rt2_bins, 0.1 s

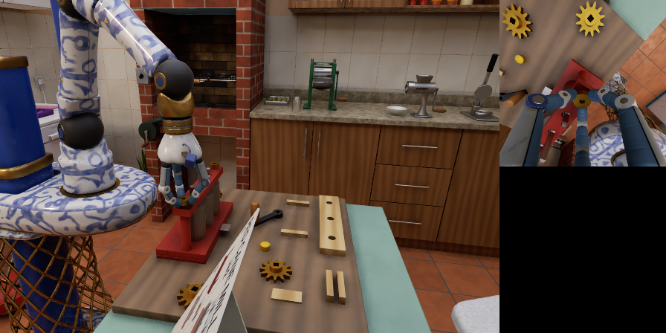R 419 -167 176, 1 0 -100, -99 -10 -1, 21, tips 0 -19 146, 15 9 145, -18 9 146. Base. Camera 688 -783 496, -18 92 -35, 98 20 1

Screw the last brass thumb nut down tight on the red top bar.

0 128 128 128 128 128 117 243 128 128 128 128 128 128 128 128 128 128 128 128
